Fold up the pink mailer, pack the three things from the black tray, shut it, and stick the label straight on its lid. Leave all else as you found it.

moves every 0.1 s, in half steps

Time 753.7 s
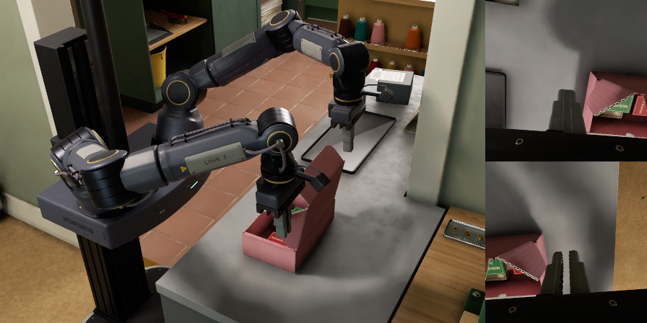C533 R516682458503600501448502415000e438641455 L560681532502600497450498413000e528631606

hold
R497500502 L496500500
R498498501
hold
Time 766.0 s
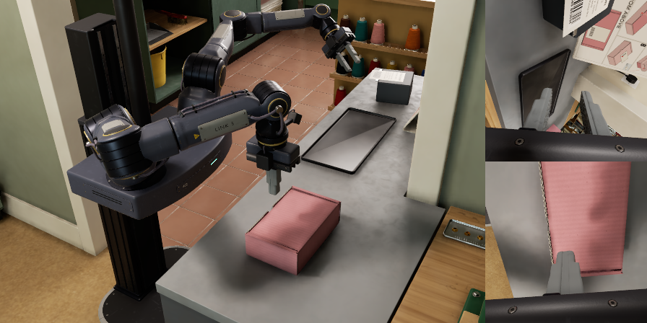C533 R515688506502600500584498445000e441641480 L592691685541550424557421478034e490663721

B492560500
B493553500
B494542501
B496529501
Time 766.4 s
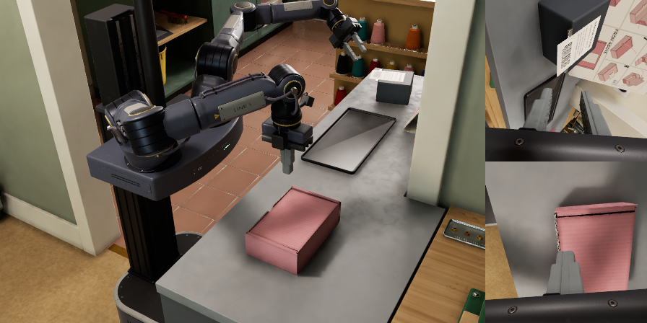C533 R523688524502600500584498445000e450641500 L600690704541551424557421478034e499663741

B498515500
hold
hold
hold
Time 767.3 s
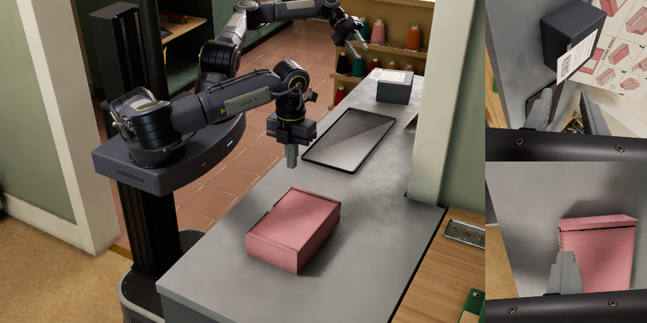C533 R525688529502600500584498445000e452641504 L602690708541551424557421478034e501663744

L500520488493500485497
L499536477488500470497
L501546471484500460500
L505542471484502460500
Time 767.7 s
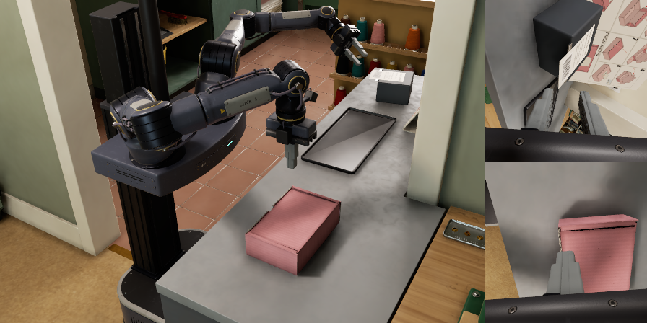C533 R525687529502600500584498445000e452641504 L602696704548538421543411484031e496674745

L519542474484502460500
L529534479485500462495
L529524479489500471500e513574480
L524514475494500483500e513550483
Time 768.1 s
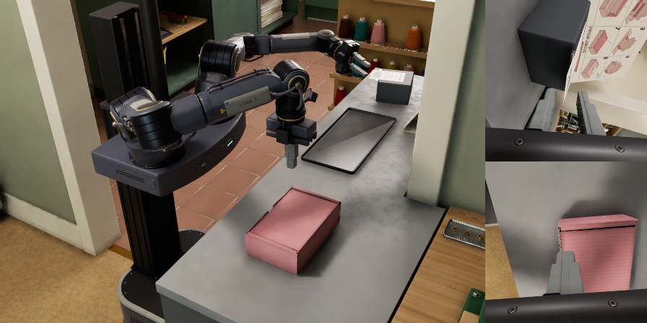C533 R525688529502600500584498445000e452641504 L607703698555516418519402493026e497693742

L519506474496500490500
L517506475497500492474
L510504486497500495500
hold
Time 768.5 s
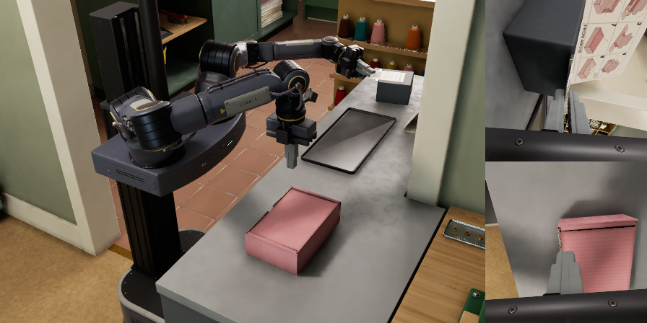C533 R525688529502600500584498445000e452641504 L610703693555511417513401495002e500698740

hold
hold
hold
L498494508501500502500
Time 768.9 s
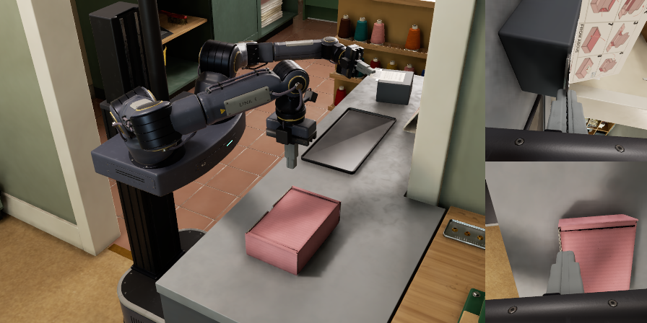C533 R525688529502600500584498445000e452641504 L610703693555510417512401496000e500699740

R500500496 L494478513500500500500
R498498456 L486452523498500494500
R496496412 L476438522497500492500
R495496387e471516485 L464442473
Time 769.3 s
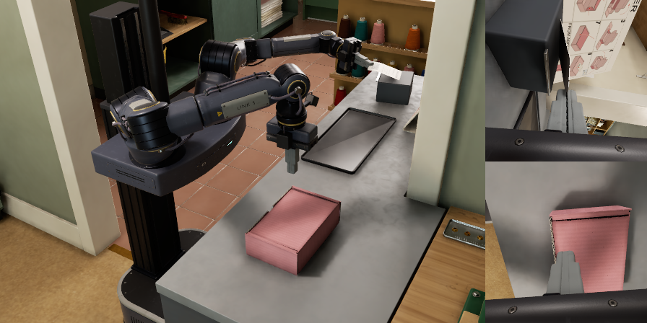C533 R525687520502600500584498445000e450641503 L608695696556508417509400497000e497695741

R495498384 L451458420499502498500
R497498383 L443474385498504501500e460496509
R496496386 L440484379498506501500e470498505
R497496383 L438492376500506500500e479496504
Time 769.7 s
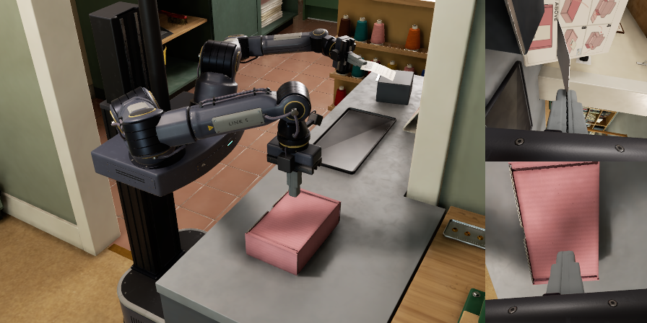C533 R524687496502600500584499445000e448644501 L597688676554507416509400497000e490694743

R496496393 L438492376
R499498435 L440494379499504498500
R499498477 L439494378499506498500
L439496378498506501500
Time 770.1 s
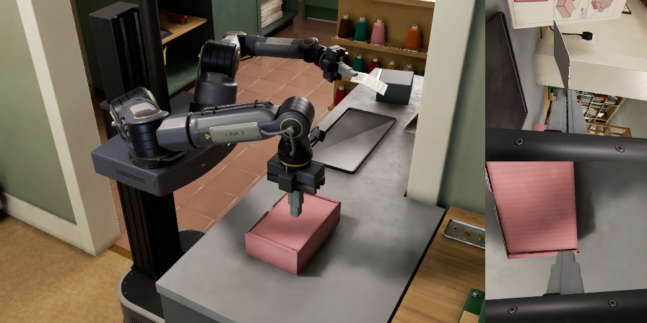C533 R524686481502600500584499445000e450645502 L585687650551507415508400496000e490690744

L439496378500504500500
L438496381500504500500
L437496379500506500500
L440496379
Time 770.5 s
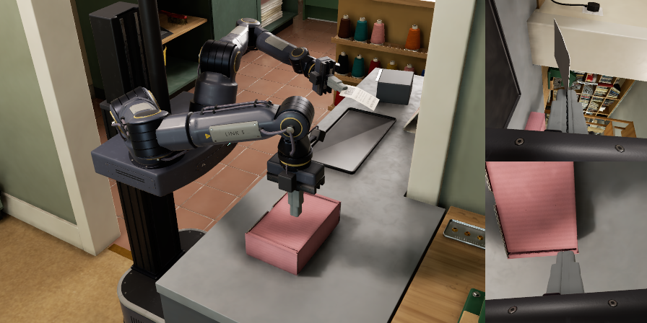C533 R524686481502600500584498445000e450644502 L572686624549507413508400496000e504677743

L439498378500504500500
L439498378500504500500
L439498378500504500500
L440498379500504500500
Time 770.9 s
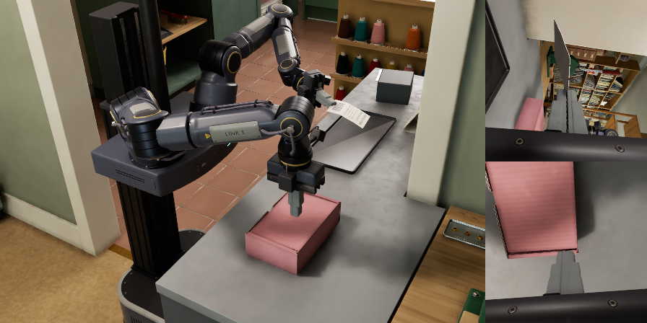C533 R524686481502600500584498445000e450644502 L560685598546507412508400496000e533663727

L438498376500504500500
R499500503 L440498379500504500500
L438498376500504500500
L440500379500504500500
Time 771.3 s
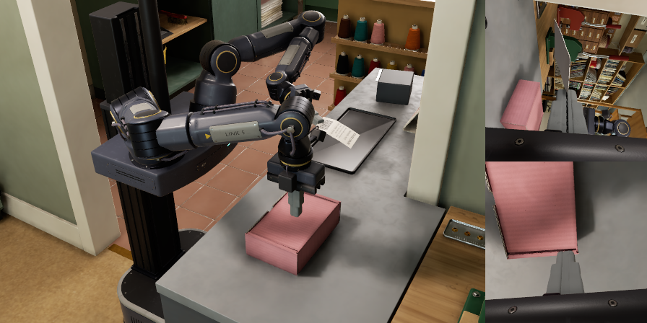C533 R524686481502600500584498445000e450644502 L547685573544507410508400496000e557661694

L439500378500504500500
L439498378500504500500
L435498375500506500500e505520326
L436500377
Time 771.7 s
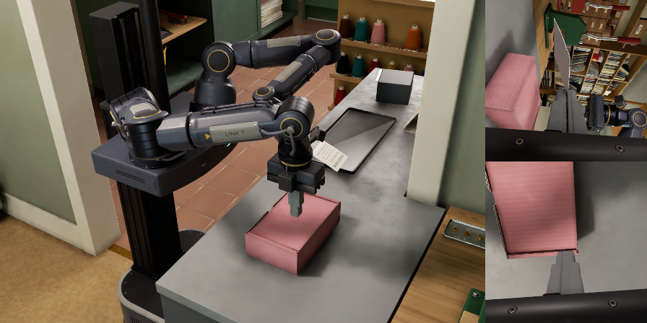C533 R524686481502600500584498445000e450644502 L535685547541507409507400495000e563665658

L439500378500504500500
L439500378500504500500
L440502379498506501500e453516371
L440504379498506501500e443520377
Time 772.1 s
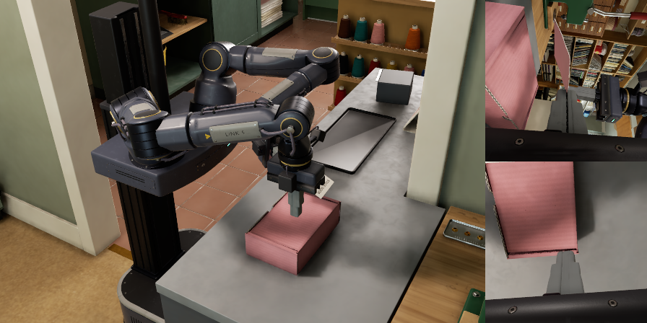C533 R524686481502600500584498445000e450644502 L522685521538507408507400495000e556667629

L443506389e440516391
L462502429e458510430
L484500472
hold
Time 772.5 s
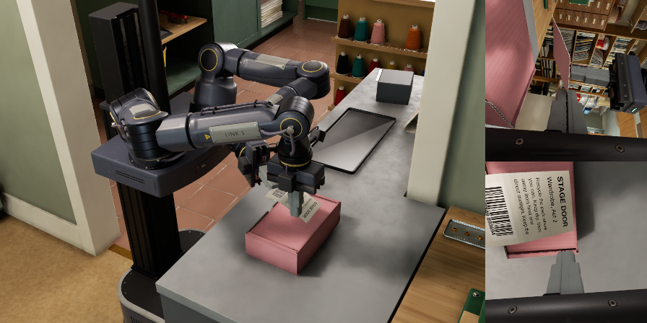C533 R524686481502600500584498445000e450644502 L514686505537507407507400495000e548670615

L503500505500502500500
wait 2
L499498503
hold
R500498504 L500498504
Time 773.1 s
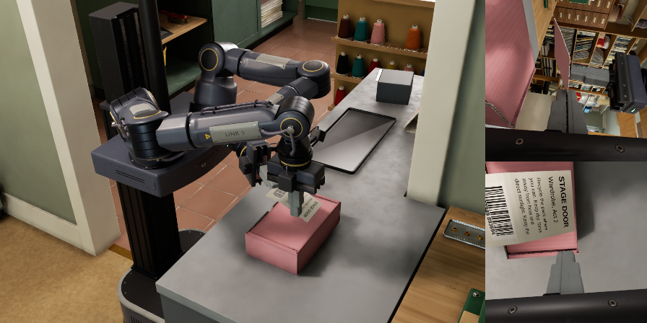C533 R524686481502600500584498445000e450644502 L515686505536508407507400495000e548669615

R503498505 L502500506
L502500506
R500500504
hold
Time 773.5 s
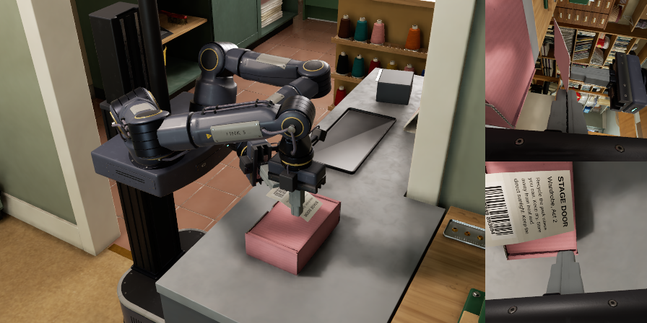C533 R524686481502600500584498445000e450644502 L515686505536508407507400495000e549669616

hold
R512502523 L498524504
R524508544 L497548507
R531512556e515512502 L497562507501500502500
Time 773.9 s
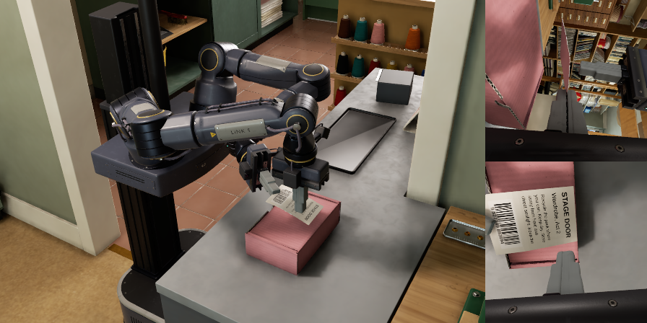C533 R527688486502600500584498445000e451644502 L515693506536508407507400495000e549672615

R529516553 L497558507
R522530543 L498544504501502502500
R517544534 L499532503
R508554521 L501522502
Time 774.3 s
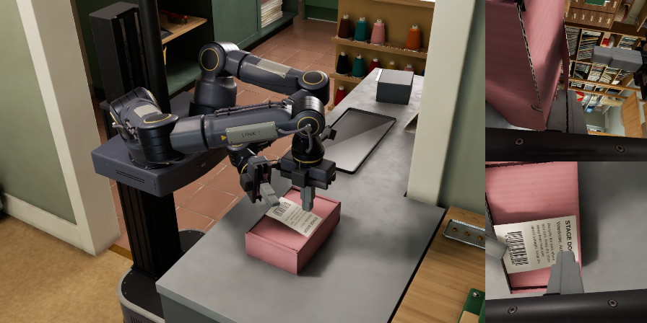C533 R532695494502600500584498445000e454647502 L514701506535509407508401494000e548678615

R503556508 L499518503
R499550503e492532488 L500510504
R499542503
R501532502 L499500503
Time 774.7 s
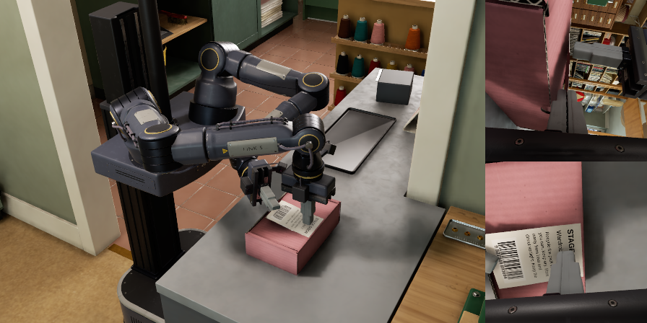C533 R532704494502600500584498445000e454653501 L515703506535509407508401494000e548679615

R499528503
R499516503
hold
hold
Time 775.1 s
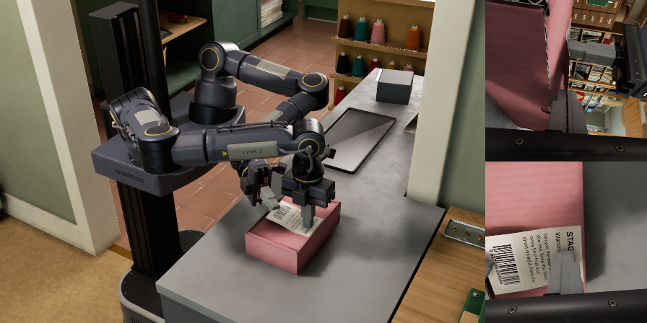C533 R532706494502600499584498445000e454654500 L515703506535509407509401494000e548679615

L499498503498500501510
L499498503498500501508
hold
hold
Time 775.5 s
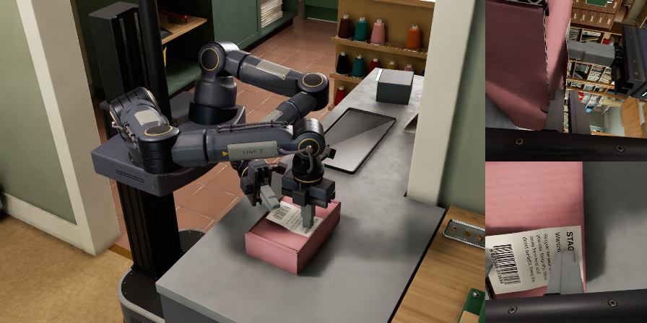C533 R532706494502600499584498445000e454654501 L515703506535508407509401495006e548680615

hold
hold
L495502510
L488502526
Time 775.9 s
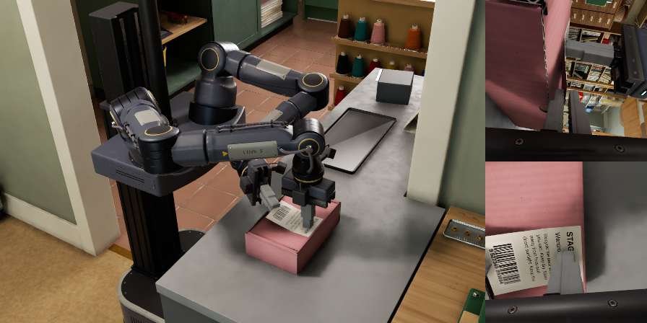C533 R532706494502600499584498445000e454654501 L514702507535508407509401495006e548679615

L484502541
L484502546
R491500508 L495488551503500505540
R479484516 L507470567510500512540e525476539
